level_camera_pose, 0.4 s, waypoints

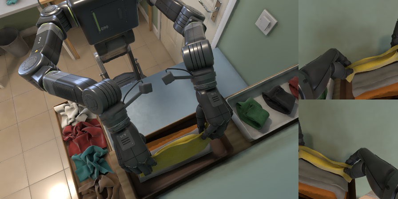R -11 534 46, 34 90 -26, 32 -37 -87, 4, tips 15 35 125, 21 53 126, 4 55 126, -12 46 121, -28 49 109. L 146 534 120, -2 90 -43, -47 37 80, 3, tips 16 -34 125, 22 -51 126, 3 -52 125, -12 -45 120, -28 -49 109. Base. Camera 1043, -3 92 40, 100 3 0
R497634262534590474532463413004t500500500i500500500m500500500r500500500l500500500 L536633280498590457453537580003t500500500i500500500m500500500r500500500l500500500 B500500500

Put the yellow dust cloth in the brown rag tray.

R499646258535589472530460413000t504532486i498481491m501492495r500499500 L538646276499589454453540579000t503467485i497520491m501509496r500501500
